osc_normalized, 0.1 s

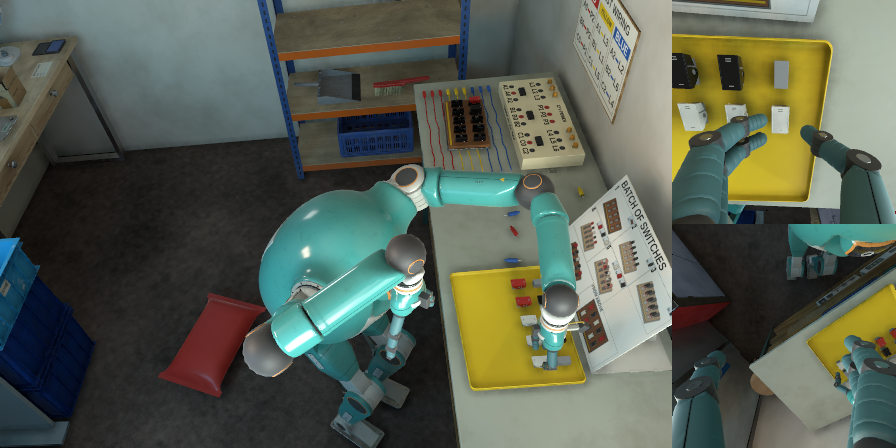R 320 -190 1153, 0 0 -100, 0 100 0, 126, tips 0 -75 146, 12 74 147, -12 74 147. L 557 41 880, -1 -1 -100, 56 -83 0, 36, tips 0 27 145, 12 -26 146, -12 -26 146. Base. Camera 653 -737 2188, -45 51 -74, 82 55 -12

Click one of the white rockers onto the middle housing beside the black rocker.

[0.000, 0.000, 0.000, 0.000, 0.000, 0.000, -1.00, 0.000, 0.000, 0.000, 0.000, 0.000, 0.000, 0.000, 0.000, 0.000, 0.000, -0.001, -0.008, 0.000, 0.000, 0.000, 0.43, 0.000, 0.000, 0.000, 0.000, 0.000, 0.000, 0.000, 0.000, 0.000, 0.000, 0.000, 0.000]
